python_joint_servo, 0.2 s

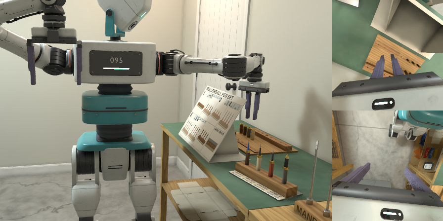R joints 125 49 -90 113 -57 105 -112, 350 -200 351, 0 0 -100, 0 100 0, 128. L joints 92 32 86 110 -92 -92 -12, 76 623 158, 1 0 -100, -76 -65 -1, 24. Torso joints 388. Base. Camera 1437 -66 486, -96 20 -21, 20 98 3
right.servo_j([2.189, 0.850, -1.563, 1.964, -0.997, 1.834, -1.947])
right.gripper.move(0.128)
left.servo_j([1.608, 0.567, 1.497, 1.920, -1.614, -1.614, -0.209])
left.gripper.move(0.024)
torso.move(0.388)
base.move(0.000, 0.000, 0.000)

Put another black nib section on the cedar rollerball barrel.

right.servo_j([2.190, 0.849, -1.563, 1.965, -0.997, 1.835, -1.946])
left.servo_j([1.604, 0.677, 1.509, 1.927, -1.613, -1.604, -0.169])
